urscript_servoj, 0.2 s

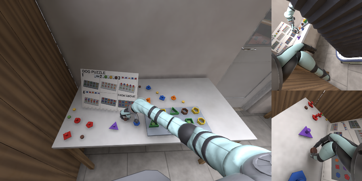R joints 36 16 -37 62 70 -58 -20, 508 -63 801, 0 -1 -100, 52 85 -1, 7, tips 11 25 104, 16 54 105, 6 37 56. L joints -53 15 18 121 93 -81 -64, 68 331 814, 0 0 -100, -62 79 0, 81, tips 13 10 103, 18 -89 104, 3 -90 105. Torso joints 352. Base. Head -15 43. Camera 88 -20 1487, 69 -19 -70, -25 -97 1
servoj([0.6353, 0.2856, -0.6455, 1.0734, 1.2172, -1.0087, -0.3508]) # right
rq_move(231) # right
set_thumb([0.011, 0.025, 0.104]) # right
set_index([0.016, 0.054, 0.105]) # right
set_middle([0.006, 0.037, 0.056]) # right
servoj([-0.9185, 0.2685, 0.3128, 2.1117, 1.6284, -1.4054, -1.1238]) # left
rq_move(0) # left
set_thumb([0.013, 0.010, 0.103]) # left
set_index([0.018, -0.089, 0.104]) # left
set_middle([0.003, -0.090, 0.105]) # left
set_torso([0.352])
set_base([0.000, 0.000, 0.0000])
set_head([-0.2562, 0.7463])

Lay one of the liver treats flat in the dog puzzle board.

servoj([0.5575, 0.3982, -0.5992, 1.3011, 1.2422, -1.1253, -0.2366]) # right
rq_move(255) # right
set_thumb([0.015, 0.046, 0.096]) # right
set_index([0.017, 0.033, 0.097]) # right
set_middle([0.006, 0.037, 0.054]) # right
servoj([-0.9190, 0.2679, 0.3126, 2.1123, 1.6275, -1.4051, -1.1240]) # left
